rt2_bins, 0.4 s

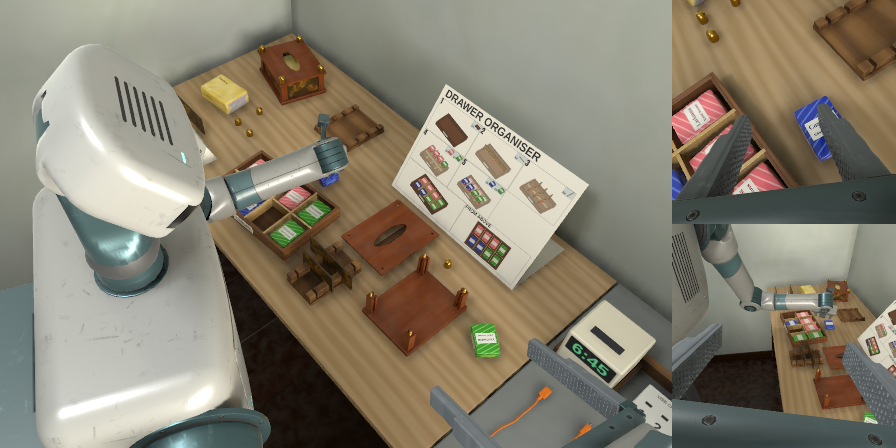R 388 -153 581, -22 91 -34, 97 19 -14, 128. L 413 704 81, 0 69 -72, 100 -6 -6, 71. Base. Camera 134 -376 1205, 20 60 -78, 95 -31 0

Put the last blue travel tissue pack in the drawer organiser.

0 128 128 128 128 128 128 0 153 132 113 144 121 175 114 128 128 128
